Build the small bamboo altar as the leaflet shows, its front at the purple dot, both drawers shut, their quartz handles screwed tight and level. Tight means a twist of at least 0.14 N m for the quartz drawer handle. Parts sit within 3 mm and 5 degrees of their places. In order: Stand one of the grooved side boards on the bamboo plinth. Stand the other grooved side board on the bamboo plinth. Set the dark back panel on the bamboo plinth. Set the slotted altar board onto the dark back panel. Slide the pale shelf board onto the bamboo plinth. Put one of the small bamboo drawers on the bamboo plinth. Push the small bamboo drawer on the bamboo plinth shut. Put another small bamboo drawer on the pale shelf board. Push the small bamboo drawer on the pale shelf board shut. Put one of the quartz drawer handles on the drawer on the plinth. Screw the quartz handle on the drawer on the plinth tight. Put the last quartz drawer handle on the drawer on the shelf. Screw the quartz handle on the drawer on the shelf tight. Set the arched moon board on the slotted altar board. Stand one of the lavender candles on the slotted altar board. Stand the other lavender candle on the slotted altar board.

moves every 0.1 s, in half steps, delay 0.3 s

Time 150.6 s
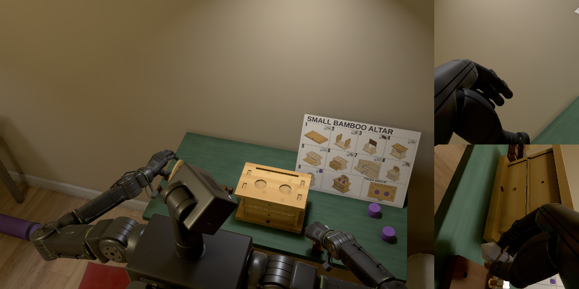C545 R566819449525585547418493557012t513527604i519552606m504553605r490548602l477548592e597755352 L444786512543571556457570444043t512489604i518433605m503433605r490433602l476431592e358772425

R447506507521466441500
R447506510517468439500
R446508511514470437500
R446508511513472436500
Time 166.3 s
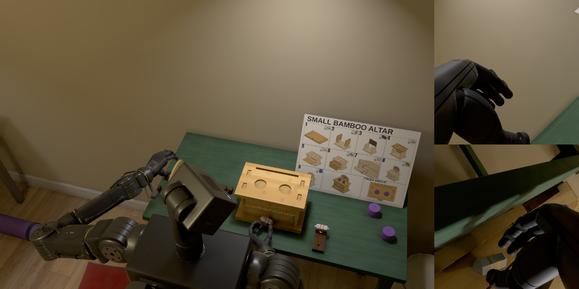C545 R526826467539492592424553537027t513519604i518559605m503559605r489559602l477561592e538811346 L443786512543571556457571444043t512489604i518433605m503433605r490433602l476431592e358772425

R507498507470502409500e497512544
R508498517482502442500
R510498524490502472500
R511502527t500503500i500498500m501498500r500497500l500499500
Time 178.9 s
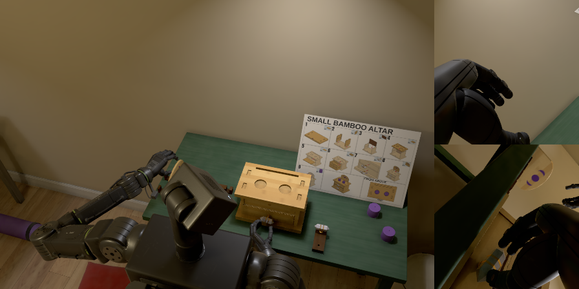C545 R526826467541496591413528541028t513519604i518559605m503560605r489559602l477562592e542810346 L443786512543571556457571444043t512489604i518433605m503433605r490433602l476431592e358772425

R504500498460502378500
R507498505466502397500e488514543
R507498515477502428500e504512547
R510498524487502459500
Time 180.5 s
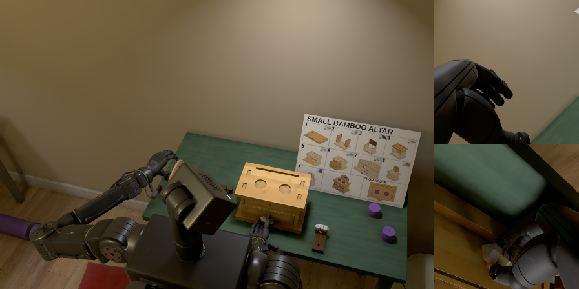C545 R528826473534488593475595521013t513526604i518551605m503552605r490549603l477549591e536814357 L443786512543571556457571444043t512489604i518433605m503433605r490433602l476431592e358772426

R501498498539498619500
R501498498538500621500
R502500497538500621500
R504500498539500619500
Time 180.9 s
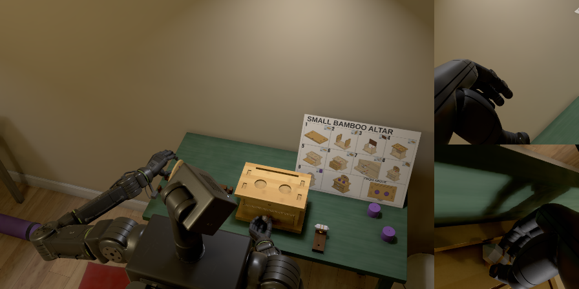C545 R528826473540494591422551538013t513526604i517551605m503551605r489547602l477549591e542812352 L443786512543571556457571444043t512489604i518433605m503433605r490433602l476431592e358772426

R504500498539500619500e527496528
R504502498538500618500
R504502498538500618500
R504502498538500618500
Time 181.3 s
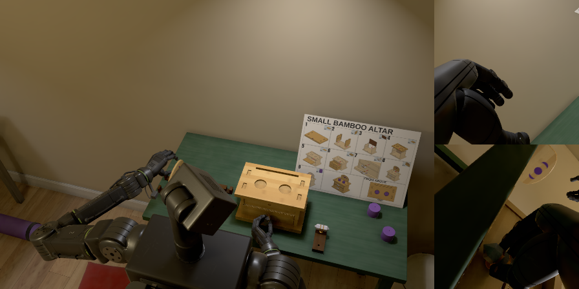C545 R528826473542503591412476541012t513526604i517551605m503551605r489547602l477549591e547811354 L443786512543571556457571444043t512489604i518433605m503433605r490433602l476431592e358772426

R504502498539500619500t503528487i500481492m501491496r501496498
R504504498538500621500
R504504498538500621500
R503504499530500594500
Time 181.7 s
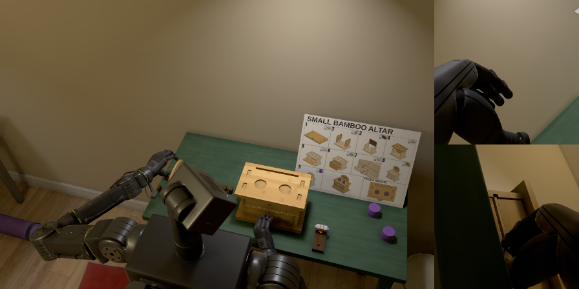C545 R528826473535511593461411525012t514527604i516553606m503552605r489547602l477549591e544813361 L443786512543571556457571444043t512489604i518433605m503433605r490433602l476431592e358772425

R501504498516500555500
Rt500527487
hold
hold
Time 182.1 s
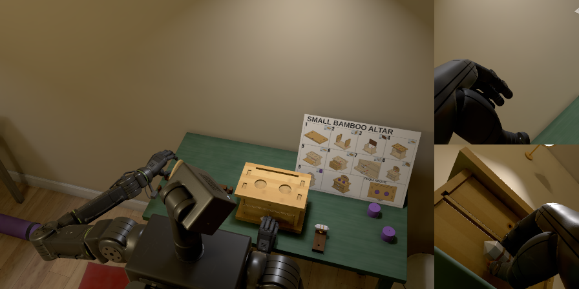C545 R528826473528511595518402506012t514528604i516553606m503552605r489547602l477549591e535815365 L443787512543571556457571444043t512489604i518433605m503433605r490433602l476431592e358772425

R501500498500500500500
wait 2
R501500498
hold
R501500498500500500500
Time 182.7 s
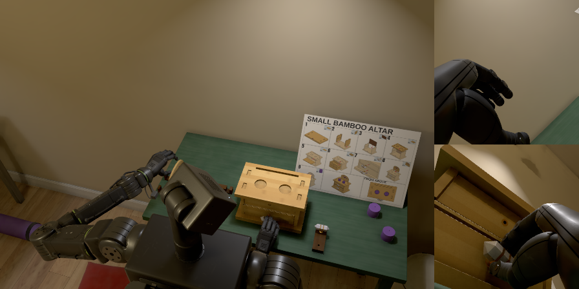C545 R528826473528511595520402505012t514527604i516553606m503552605r489547602l477549591e534815365 L443786512543571556457571444043t512489604i518433605m503433605r490433602l476431592e358772425

hold
Rt499527487
hold
R501500498498500499500t499518493i501486495m500494497r500497499
R501502498497500493500t500505499i500497499m500499499r500499500
R501504498495500489500t500499500i500501500m500501500r500501500l500501500
R499504497493500485500t500499500i499501500m500501500r500502500l500502500
R498504492494500484500t500498500i499501500m500502500r500502500l500503500
R497502483495500487500t500497500i500501500m500502500r500503500l500503500
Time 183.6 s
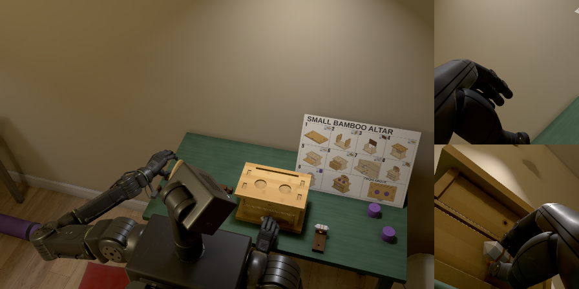C545 R528826473529511595517402507015t514526604i517555606m503553605r489547603l477549591e535815365 L443786512543571556457571444043t512489604i518433605m503433605r490433602l476431592e358772425

R493500475496500485500t499494500i500504499m500506500r500509500l500508500
R492500470493500475500i501503499l500509500
R490498472486500457500i501502499m500503500r500508500
R493500478476500425500i501500500l500504500
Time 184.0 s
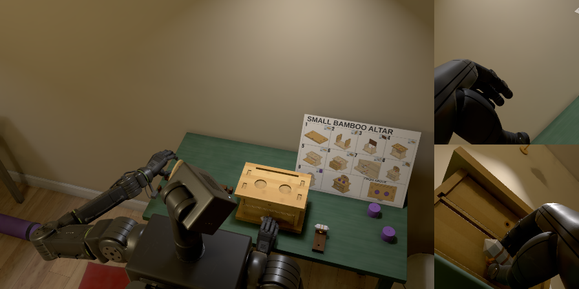C545 R527826470530512595506401511024t514522604i516559606m503558605r489554602l477555591e536815362 L443787512543571556457571444043t512489604i518433605m503433605r490433602l476431592e358772425

R496500488469500401500i501499500
R499500494464500383500m500499500
R499500497463500377500
R499500497461498376500
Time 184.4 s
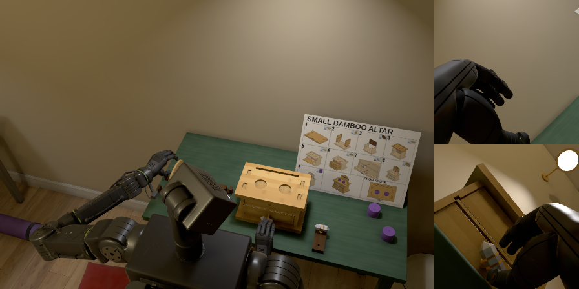C545 R526826467535512593469408523027t513520604i517560605m503560605r489560602l477561591e541813356 L443787512543571556457571444043t512489604i518433605m503433605r490433602l476431592e358772425

R501500498460498375500t499500500
R501500498460500375500
R501500498461500376500
R502500497460500378500
